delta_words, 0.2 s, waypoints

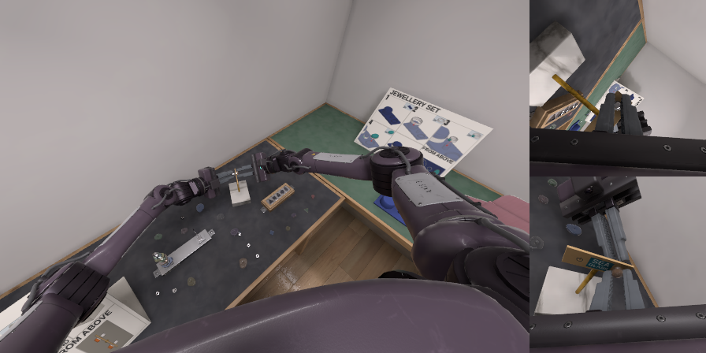R -100 627 504, -89 45 9, -20 -57 79, 13. L -141 629 494, 70 31 64, -14 -82 55, 8. Base. Head -15 52. Camera 1603, 0 79 61, 100 0 0

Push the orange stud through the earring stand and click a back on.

R left 2 tipaway 0 close 13 L right 5 away 2 tipaway 0 close 8 B500500500
